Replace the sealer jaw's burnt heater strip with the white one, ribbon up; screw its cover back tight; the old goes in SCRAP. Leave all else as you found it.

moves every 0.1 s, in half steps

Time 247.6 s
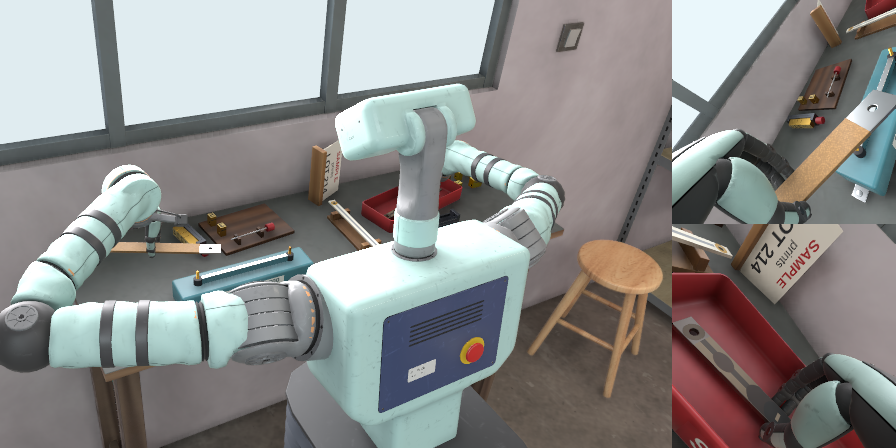C534 R576729623500600500428500570017t512524604i517553605m504554605e629672546 L434687498500600500512500401024t513479604i518443606m503443605e417657405

R501476498t500498500i500503500m500503500
R500452497t500495500i500507500m500506500
R500426497t500495500
R497412493500496500500
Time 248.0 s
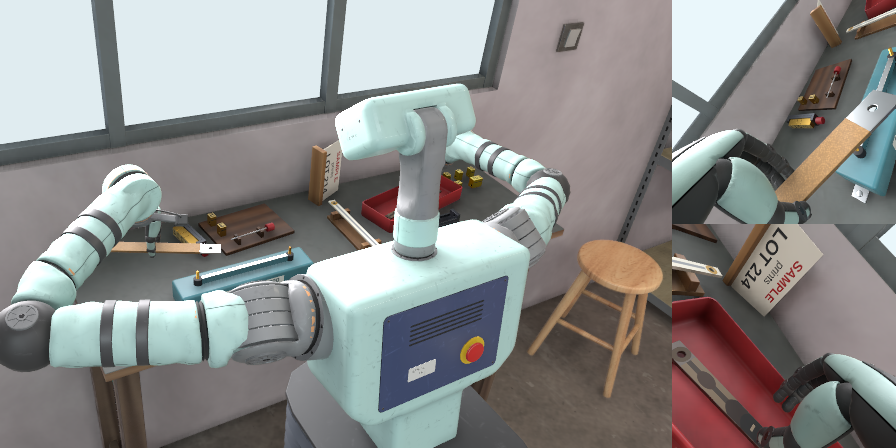C534 R576717623500600501428500569027t512519604i517560605m504559605e631668546 L434687498500600500512500401024t513479604i518443606m503443605e417657405

R480422473500484500500m500502501
R459442454498468499500e500472503
R443468439498450499500e491492506
R435492429500436500500
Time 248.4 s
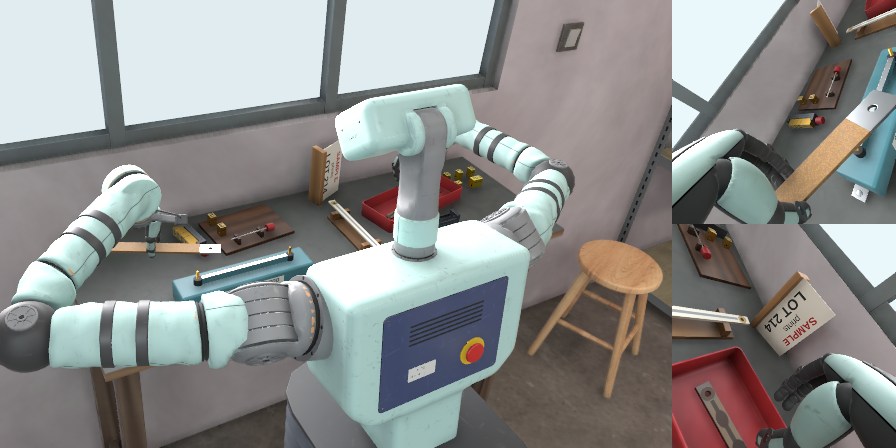C534 R566707613501600501411500545029t512519604i517561605m503561606e632663546 L434687498500600500512500401024t513479604i518443606m503443605e417657405

R430502425499430502500
R430504425499430502500
R429502424499430502500
R430502423499430502500
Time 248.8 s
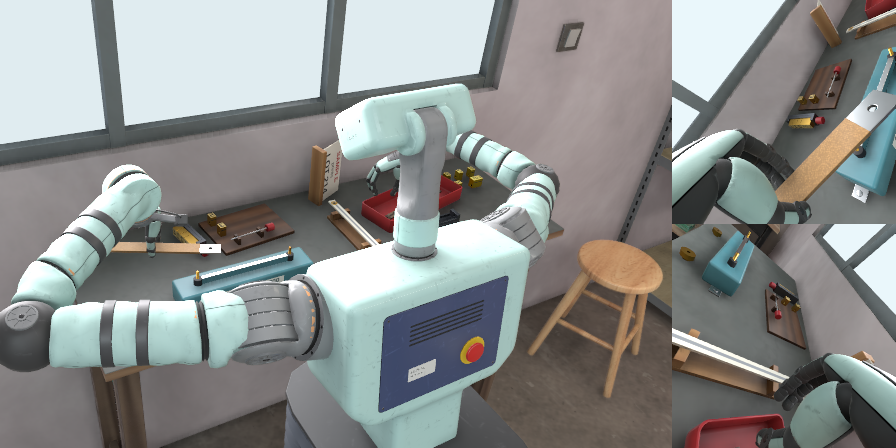C534 R550708597500600501400500494029t512519604i517561605m503561606e626667549 L434687498500600500512500401024t513479604i518443606m503443605e417657405

R435502426500432500500
R439502431500438500500
R453502446497452500500
R467500464497466500500
